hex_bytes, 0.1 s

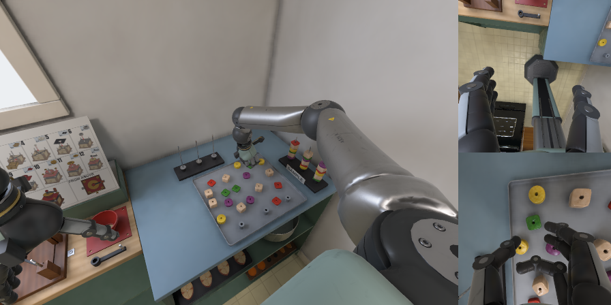R 93 658 673, 18 93 32, 56 17 -81, 39, tips 0 -33 145, 23 25 147, 0 24 147, -23 -20 110. L -289 363 130, 0 100 0, 85 0 53, 126, tips 0 76 145, 23 -74 147, 0 -74 147, -23 -74 147. Base. Head -32 42. Camera 728, 0 67 74, 100 0 0

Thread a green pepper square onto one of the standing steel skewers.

7F47E88067C58128B4B06800800800800800800800800800800800800800800800800800800000800800800800800800800800800800800800800800800800800
